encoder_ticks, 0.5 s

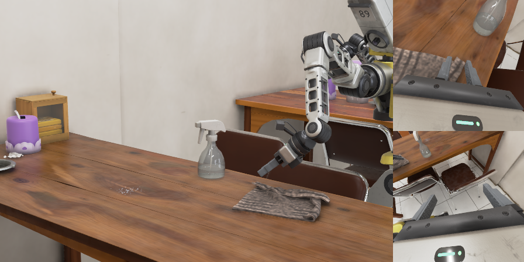R joints 77 42 -46 139 -97 70 23, 330 -7 284, 34 76 -55, 93 -34 10, 110. L joints 3 122 -113 94 -96 -65 36, 79 686 65, 70 29 -65, 38 -93 0, 32. Torso joints 306. Camera -1032 2164 583, 67 -71 -21, -73 -69 0
2921,2528,1521,3626,942,2849,2306,110,2082,3434,759,3112,958,1303,2456,32,306

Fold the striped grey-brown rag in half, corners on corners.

2921,2528,1521,3626,942,2849,2306,110,2089,3396,768,3076,948,1300,2441,56,306
